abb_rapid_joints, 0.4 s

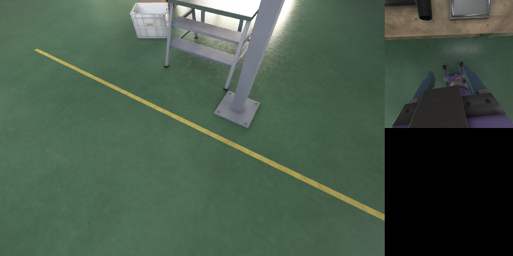R joints -2 6 1 17 -3 28 1, 538 -2 1165, 17 0 -99, 0 -100 0, 72. Torso joints 6. Base. Camera -1280 2658 1442, -22 49 -85, 93 37 -3
MoveAbsJ [-2.2,5.7,1.4,17.1,-3.0,28.1,1.2], vmax, fine, tool0;
g_MoveTo 72.3;
Set_torso [6.3];
Set_base [0.0,0.0,0.0];

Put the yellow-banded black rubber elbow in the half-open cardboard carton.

MoveAbsJ [-2.1,5.7,1.5,17.2,-3.1,28.1,1.1], vmax, fine, tool0;
Set_base [-53.9,117.3,3.4];
